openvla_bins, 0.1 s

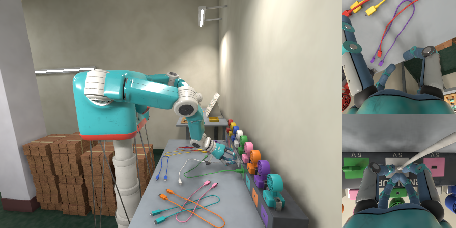R 326 233 895, 88 48 3, 39 -75 54, 8, tips 0 -16 119, 15 0 120, 0 5 115, -4 0 115. L 178 101 1229, 5 98 19, -99 6 -8, 26, tips 0 20 111, 96 0 108, 0 -20 111, -96 0 109. Base. Camera 465, -5 -98 -19

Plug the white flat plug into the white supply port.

125 126 127 128 128 128 0 128 128 128 128 128 128 128 128 128 128 128 128 128 128 128 128 128 128 53 128 128 128 128 128 128 128 128 128 128 128 128 128 128 128
